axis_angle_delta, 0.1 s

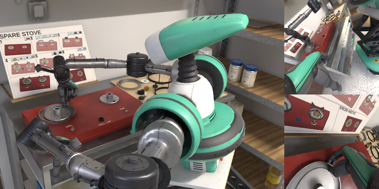R 655 -87 77, -7 23 -97, 26 -94 -24, 3, tips 15 38 124, 23 54 124, 6 57 124, -10 43 56, -22 42 51. L 357 304 117, 1 0 -100, -22 98 -1, 90, tips 15 6 125, 21 -99 126, 4 -99 125, -12 -100 122, -28 -99 104. Base. Camera -122 857 729, 34 -83 -44, -91 -41 5

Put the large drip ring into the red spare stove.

right position: 0.0 0.0 0.0; gripper: 0.8; thumb: 0.0 -0.2 0.0; index: 0.0 0.6 0.1; middle: 0.0 0.1 0.0; ring: 0.0 0.0 0.0; little: 0.0 0.0 0.0
left position: 0.0 0.0 0.0; gripper: 9.0; thumb: 0.0 0.0 0.0; index: 0.0 0.0 0.0; middle: 0.0 0.0 0.0; ring: 0.0 0.0 0.0; little: 0.0 -0.1 0.0
base: 0.0 0.0 0.0
